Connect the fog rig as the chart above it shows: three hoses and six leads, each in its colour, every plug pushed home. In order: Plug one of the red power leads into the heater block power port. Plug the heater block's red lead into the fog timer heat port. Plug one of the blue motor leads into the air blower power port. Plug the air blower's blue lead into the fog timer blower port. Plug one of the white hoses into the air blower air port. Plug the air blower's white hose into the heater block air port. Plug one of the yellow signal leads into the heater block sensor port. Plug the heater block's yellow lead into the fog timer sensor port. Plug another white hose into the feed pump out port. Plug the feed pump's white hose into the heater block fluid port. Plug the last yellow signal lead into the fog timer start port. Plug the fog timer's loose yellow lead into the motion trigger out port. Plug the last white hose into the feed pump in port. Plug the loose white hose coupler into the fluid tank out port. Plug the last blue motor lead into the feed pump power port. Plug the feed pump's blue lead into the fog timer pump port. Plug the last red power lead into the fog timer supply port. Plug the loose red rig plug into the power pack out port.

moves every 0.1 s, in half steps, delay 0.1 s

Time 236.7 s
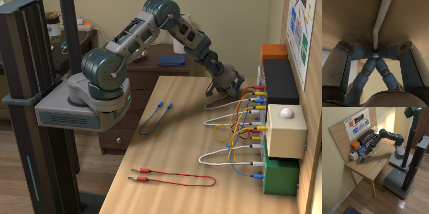C528 R567682640553572546491451587007t500483655i518500655m500509651r492500651e493584580

R499470496500518500500t500516491i473500483m500484489r516500489
R500464494500534500500t500511495i481500490m500491495r508500495
R498470493500544500500t500512494i479500488m500490494r510500494
R498482491500550500500t500515492i474500484m500485490r514500490
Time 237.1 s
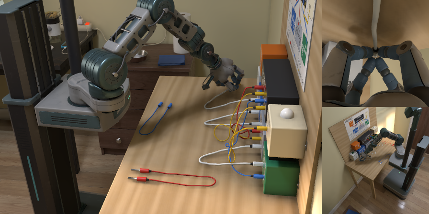C528 R567675639559572537505451587008t500482655i519500656m500510652r491500652e489579582

R503490490500554500500t500519490i470500481m500481487r519500487
R503494490500556500500t500521487i466500477m500477483r522500483
R507496489500556500500t500524485i463500473m500474480r526500480
R516500488498554499500t500526483i459500468m500471476r529500476
